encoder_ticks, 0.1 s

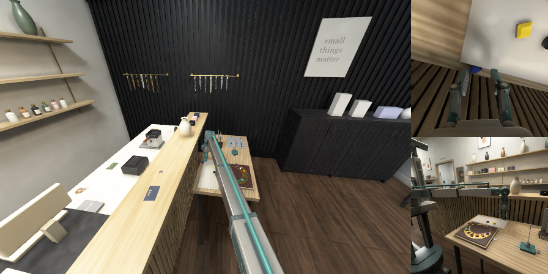R joints -18 91 257 271 10 -91 -93, 978 338 56, -6 16 -99, -93 -36 -1, 44. Torso joints 628. Camera 45 185 794, 86 14 -49, 16 -99 0
1846,3080,257,271,2158,1013,986,44,628

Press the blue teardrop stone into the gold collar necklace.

1833,3074,264,278,2160,1008,938,44,628
